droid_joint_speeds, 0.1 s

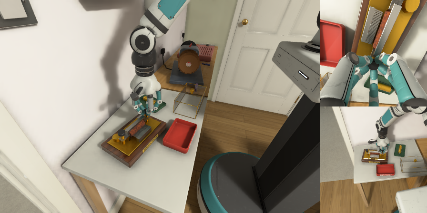R joints -18 48 92 0 40 70, 612 177 96, 0 0 -100, 62 -79 0, 18, tips 0 -17 146, 16 -5 147, 10 14 146, -9 14 147, -16 -5 146. Torso joints 720. Camera 446 606 443, 20 -78 -59, -96 -27 2

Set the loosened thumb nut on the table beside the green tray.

[0.01, -0.04, 0.07, 0.03, -0.11, -1.95, 0.98, 0.000, 0.000, 0.000, 0.000, 0.000, 0.000, 0.000, 0.000, 0.000, 0.000, 0.000, 0.000, 0.000, 0.000, 0.000, 0.000]
